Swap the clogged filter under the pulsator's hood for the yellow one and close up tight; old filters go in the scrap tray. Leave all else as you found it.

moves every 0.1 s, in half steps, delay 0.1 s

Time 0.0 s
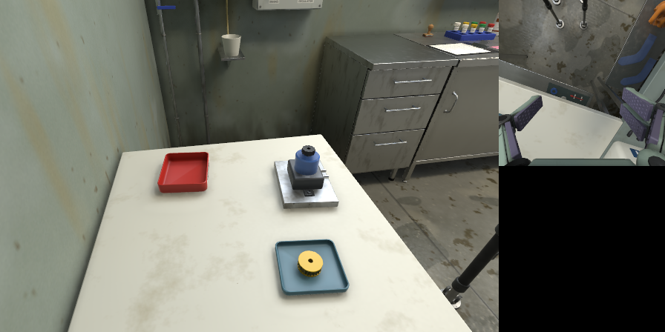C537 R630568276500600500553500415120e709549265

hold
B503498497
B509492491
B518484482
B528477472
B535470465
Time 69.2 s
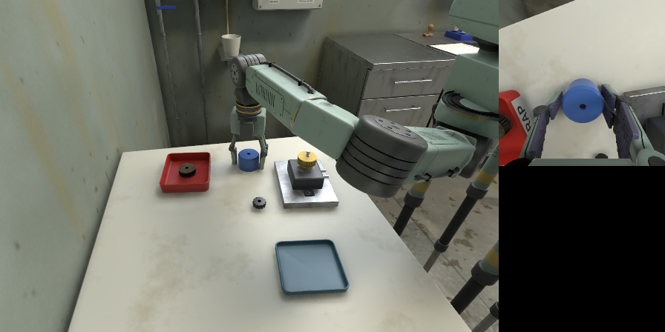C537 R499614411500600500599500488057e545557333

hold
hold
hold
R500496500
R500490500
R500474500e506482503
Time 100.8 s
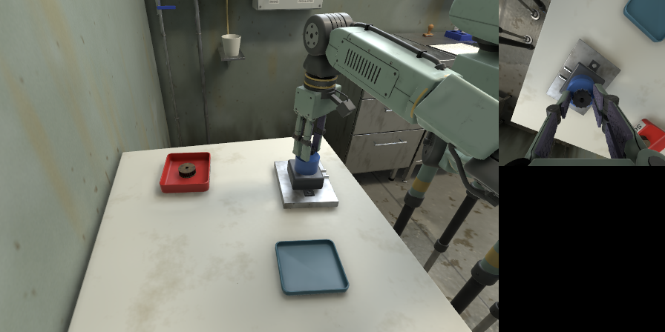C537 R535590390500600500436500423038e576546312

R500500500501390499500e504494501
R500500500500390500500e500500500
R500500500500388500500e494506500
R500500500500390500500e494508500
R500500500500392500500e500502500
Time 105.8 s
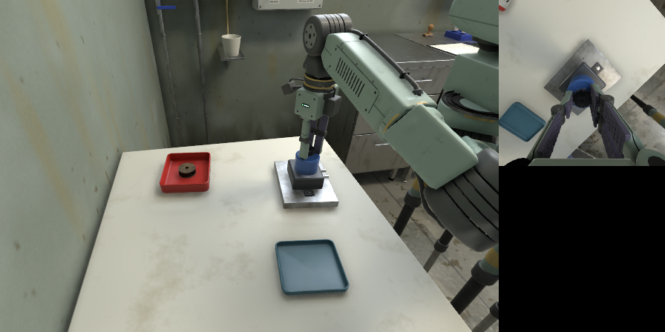C537 R534590390500600500571500571027e568557311

hold
hold
R501498501500500500510
hold
hold
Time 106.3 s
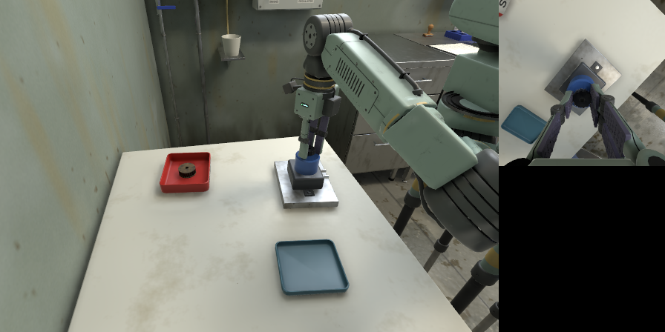C537 R535590390500600500571500570034e568557311

hold
R499500499500474500500
R500500500500430500500e528460499
R500500500500400500500e543440501
R501500499500390500500
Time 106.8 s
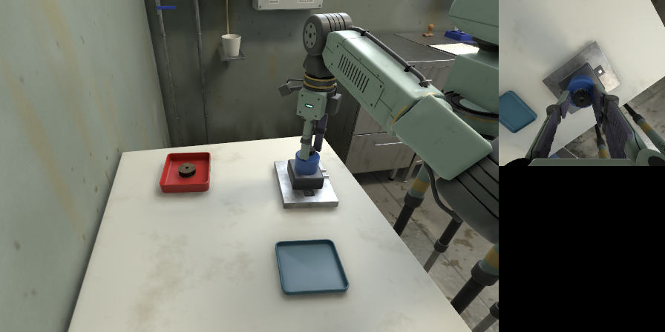C537 R535590390500600500544500590038e571553311

R500500500503388500500e528466502
R500500500503390500500e508492500
R500500500500390500500e494508497
R500500500500390500500e494506500
R500500500500388500500e501498501
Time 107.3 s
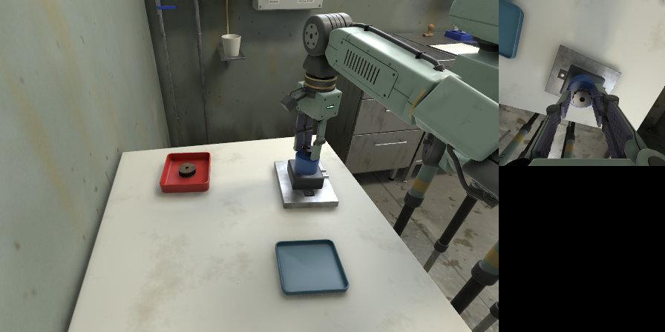C537 R535590390500600500437500577038e576546312

R500500500500390500500e503496500
R500500500500390500500e500502500
R500500500501392499500e500500500
R500500500501388499500e504494501
R500500500500388500500e500500500
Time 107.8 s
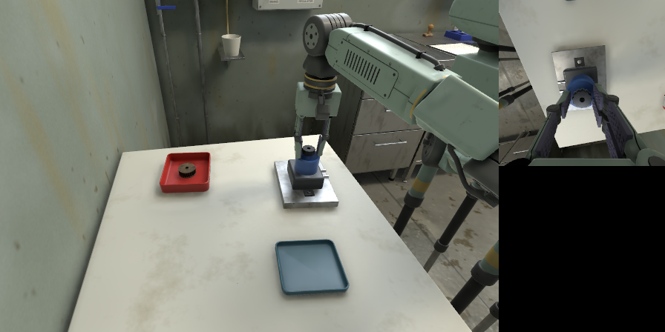C537 R535590390500600500401500485038e577545312

R500502500500390500500e494508500
R500500500500390500500e493508499
R500500500500390500500e499500501
R500500500500392500500e504494501
R500500500500390500500e503496500
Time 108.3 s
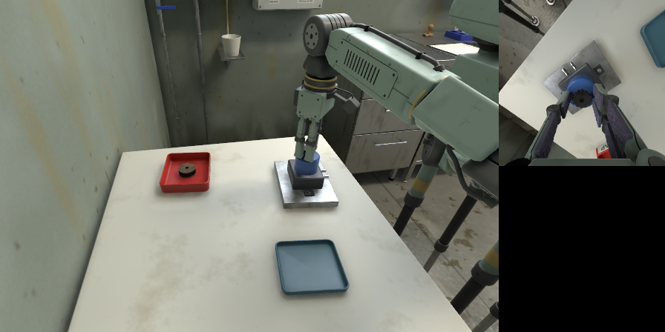C537 R535590390500600500462500407038e576546312

R500500500501390499500e500500500
R500500500501390499500e500500500
R500500500500388500500e496506499
R500500500500388500500e497504500
R500502500500390500500e500502500
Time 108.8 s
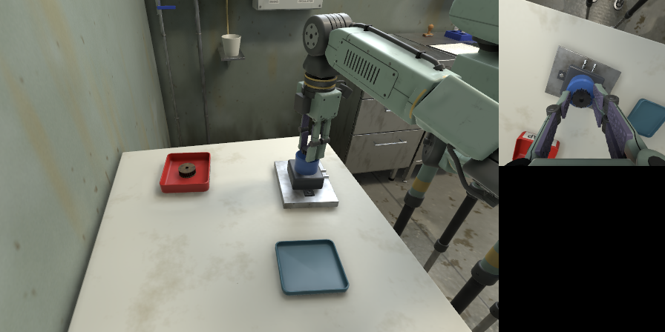C537 R535590390500600500561500421038e576546312

R500500500500390500500e500502500
R500500500500390500500e511484502
R500500500500412500500
R500500500500458500500
hold
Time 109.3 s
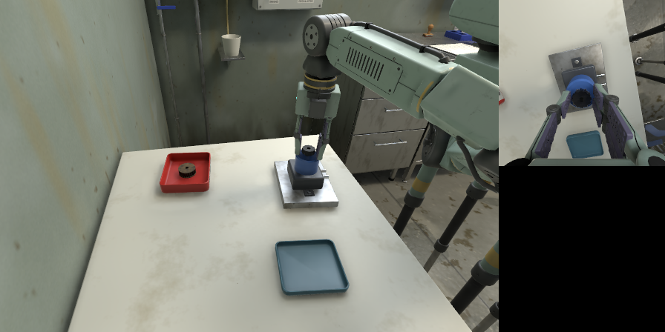C537 R535590390500600500599500488038e579542313

hold
hold
R500500500500500500462
R500500500
hold
hold
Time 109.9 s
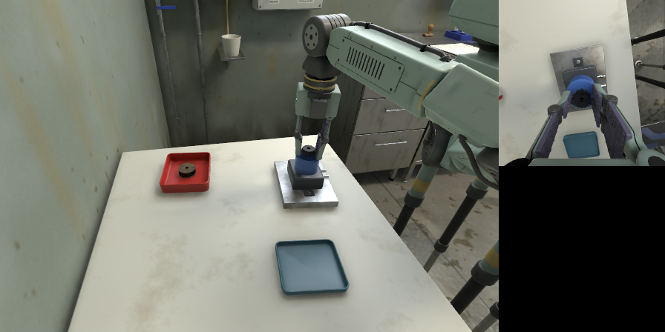C537 R535590390500600500599500489032e579542312

hold
hold
hold
hold
R503498500500524500500
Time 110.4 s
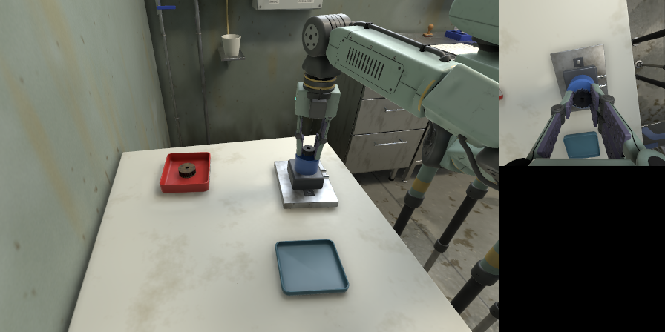C537 R534590390500600500599500489028e579542312

R503498500500566500500
R503498500500594500500
R503498500500602500500
R501498499500604500500e477534498
R501498499500602500500e496508499
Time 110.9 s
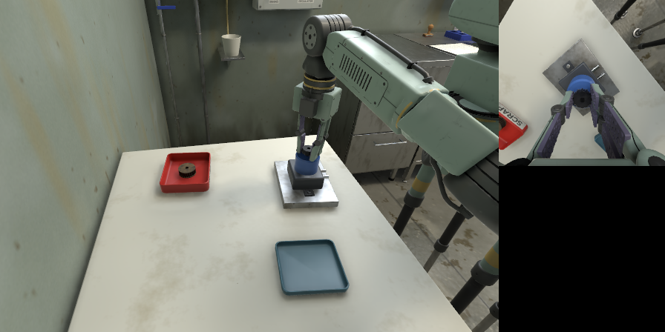C537 R534590390500600500575500434027e571553311

R501498499500604500500e497504500
R501498499500602500500e499502499
R501498499500604500500e501500499
R501498499500604500500e501502499
R501498499500602500500e503498500
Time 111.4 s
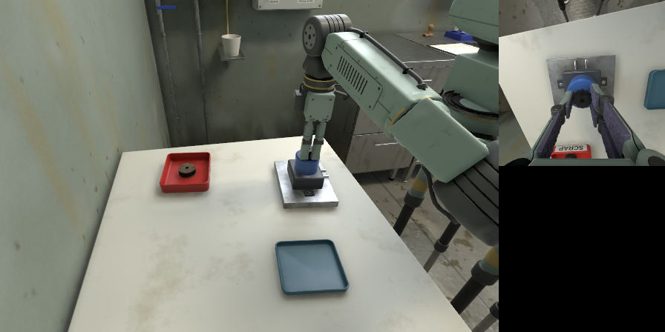C537 R535590390500600500481500402027e570554311

R500498497500606500500e501500499
R500498497500602500500e499504499
R500498497501602501500e501502499
R499498499501606501500e506494500
R499498499500604500500e497504500
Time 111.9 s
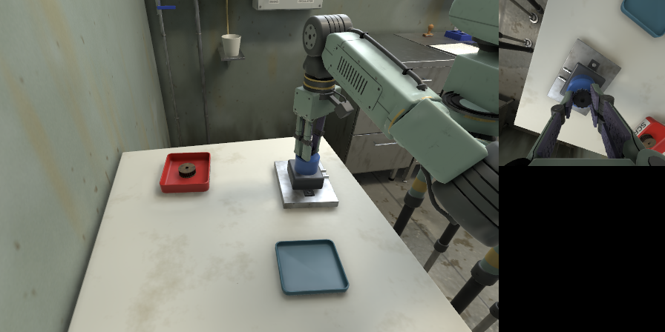C537 R535590390500600500409500459027e571554311

R499498499500604500500e497504500
R499498499500604500500e503496500
R499498499500602500500e503496500
R499498499500600500500e497504500
R500498500501602501500e499502501
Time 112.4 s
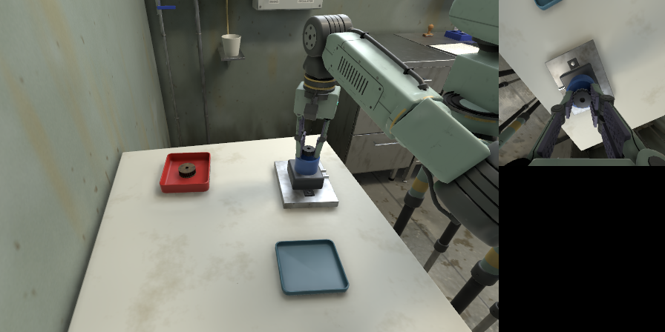C537 R535590390500600500415500553027e570555311

R500498500501604501500e500500500
R500498500501606501500e500500500
R501498501500604500500e500498500
R501498501500586500500e496504502
R504498501500546500500
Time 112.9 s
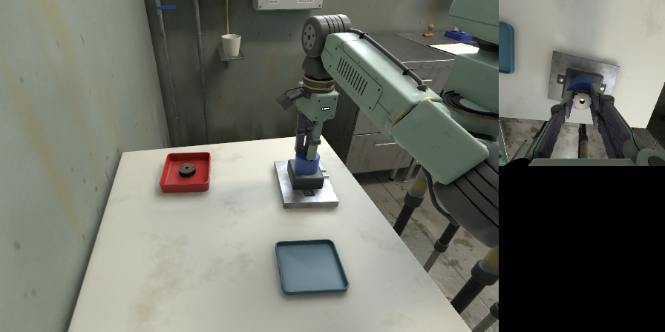C537 R534590390500600500482500598027e570554311

hold
hold
R506498500500506500540
R506498500500506500540
R506498500500506500540
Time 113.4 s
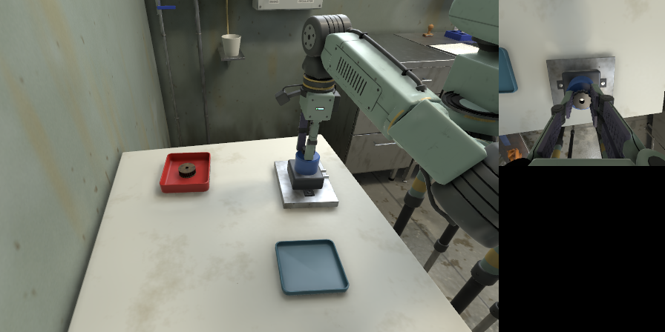C537 R534590390500600500499500600028e570555311

R500498500500504500538
hold
hold
hold
hold
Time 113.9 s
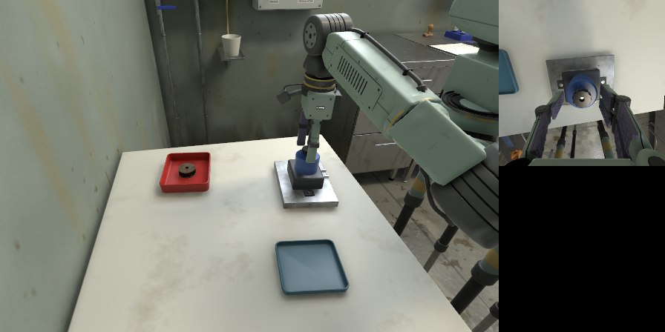C537 R534590390500600500502500600065e570555311

hold
hold
R500496500
R500480500
R504458501500498500500
R523440505500490500500e513462509
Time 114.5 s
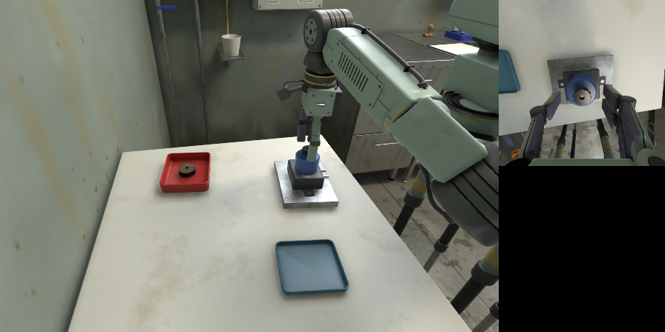C537 R535585390500600500502500600070e570554312

R544432508500484500500e527448509
R571444511500482500500e538452503
R591464516500480500500e544460497
R588480516499480499500e542468496
R577486514500480497500e540472498
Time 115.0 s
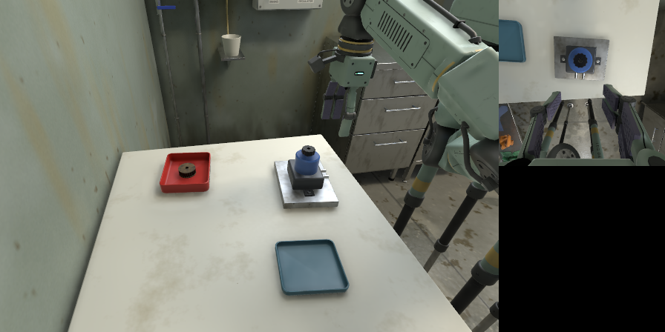C537 R551573393499600500487500599070e577544312

R554492509500480497500e534478499
R533496506501480499500e525482499
R514498502501488499500e514490499
hold
R500502500
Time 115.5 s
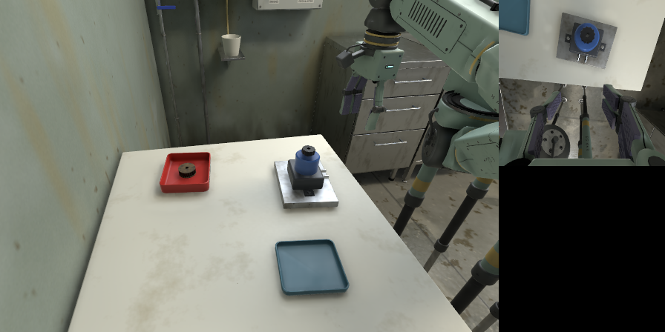C537 R562571395499600500472500596070e585538312

hold
hold
hold
hold
hold
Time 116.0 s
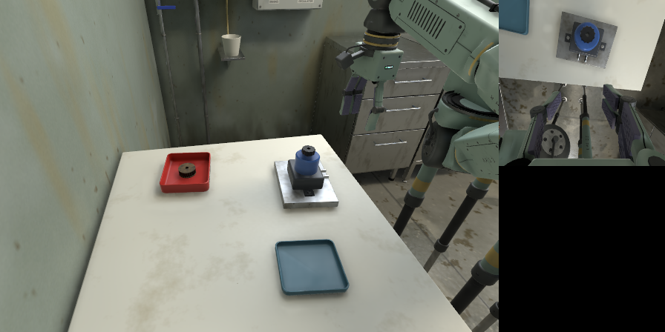C537 R562571395500600500472500596070e585538312

hold
hold
hold
hold
hold
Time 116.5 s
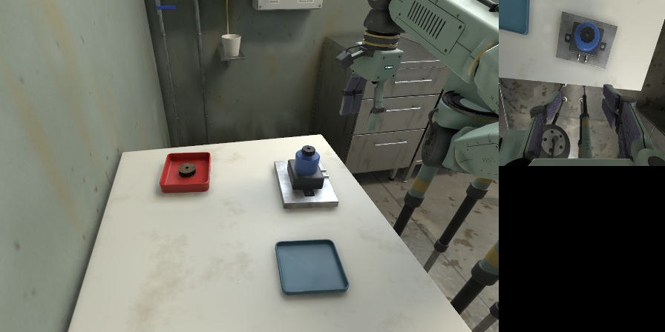C537 R562571395500600500472500596070e585538312

done
